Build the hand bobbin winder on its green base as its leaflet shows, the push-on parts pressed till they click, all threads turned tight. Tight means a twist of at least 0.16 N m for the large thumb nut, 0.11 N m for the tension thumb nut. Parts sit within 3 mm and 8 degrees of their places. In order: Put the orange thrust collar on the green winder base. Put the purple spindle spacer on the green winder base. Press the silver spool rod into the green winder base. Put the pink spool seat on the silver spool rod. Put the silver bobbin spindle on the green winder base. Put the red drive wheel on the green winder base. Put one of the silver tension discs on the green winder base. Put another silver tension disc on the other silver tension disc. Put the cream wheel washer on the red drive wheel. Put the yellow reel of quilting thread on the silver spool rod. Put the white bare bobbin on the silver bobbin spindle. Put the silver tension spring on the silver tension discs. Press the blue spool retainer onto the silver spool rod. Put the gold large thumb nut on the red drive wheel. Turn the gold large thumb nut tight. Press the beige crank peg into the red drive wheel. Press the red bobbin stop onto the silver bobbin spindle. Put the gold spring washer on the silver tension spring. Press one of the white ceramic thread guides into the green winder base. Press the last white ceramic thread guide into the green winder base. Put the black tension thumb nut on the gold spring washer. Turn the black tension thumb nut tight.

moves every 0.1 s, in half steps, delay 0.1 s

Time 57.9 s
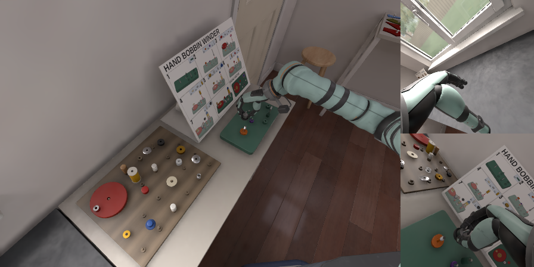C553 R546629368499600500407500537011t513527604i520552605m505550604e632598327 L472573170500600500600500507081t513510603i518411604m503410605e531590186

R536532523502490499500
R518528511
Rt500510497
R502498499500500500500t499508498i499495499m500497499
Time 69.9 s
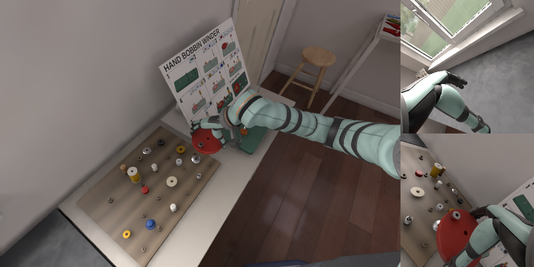C553 R513630341499600499412500548081t513484600i518595601m503594603e604610332 L472573170500600500600500507081t513510603i518411604m503410605e531590186

R588504548
R587506547
R584508546
R575508542e553486472
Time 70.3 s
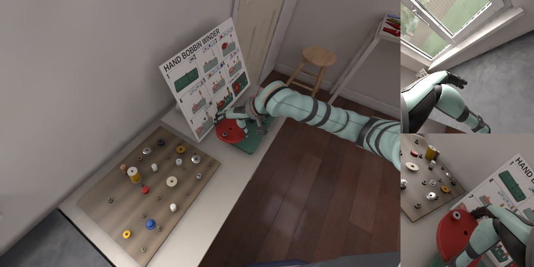C553 R532632353499600500413500549081t513484600i518594601m503594603e624605328 L472573170500600500600500507081t513510603i518411604m503410605e531590186

R559510530e536494474
R540510521
R520504511500502500500
hold
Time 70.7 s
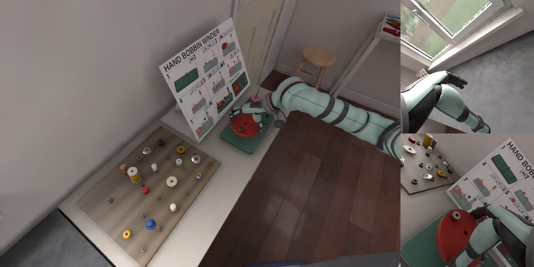C553 R545635361499600500413499549081t513484600i518594601m503594603e633603323 L472573170500600500600500507081t513510603i518411604m503410605e531590186

R502494496
hold
hold
R502498499500498500500
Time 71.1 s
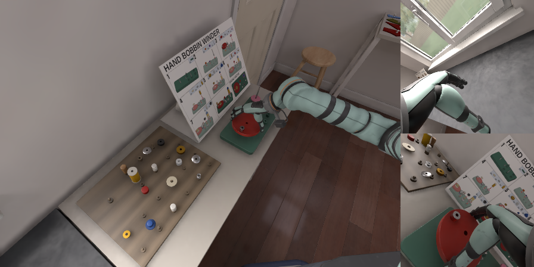C553 R546635361500600500413500549081t513484600i518594601m503594603e634603322 L472573170500600500600500507081t513510603i518411604m503410605e531590186

R500500500500496500500
R499500498499496503500
R501502497
R502504499
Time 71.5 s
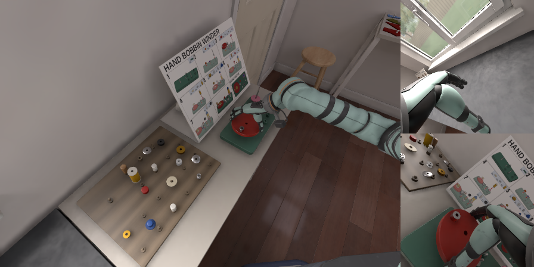C553 R545636361499600500412499547081t513484600i518594601m503594603e634603322 L472573170500600500600500507081t513510603i518411604m503410605e531590186

R502502499
R503500498
hold
hold
